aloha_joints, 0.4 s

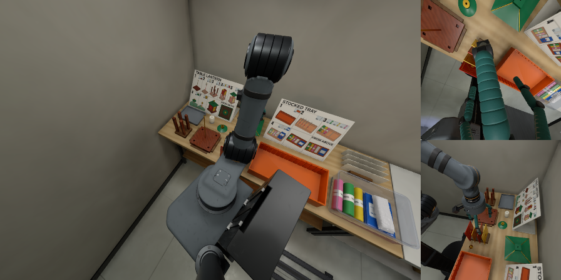R joints 81 -15 7 124 -16 58 -80, 188 -402 299, -1 -1 -100, -2 -100 1, 122. Torso joints 860. Camera -14 116 882, 37 -42 -83, -75 -67 0
[1.414, -0.256, 0.115, 2.164, -0.282, 1.005, -1.395, 0.96, 0.860]

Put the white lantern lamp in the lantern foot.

[1.175, -0.207, 0.303, 2.106, -0.362, 0.822, -0.885, 0.55, 0.860]
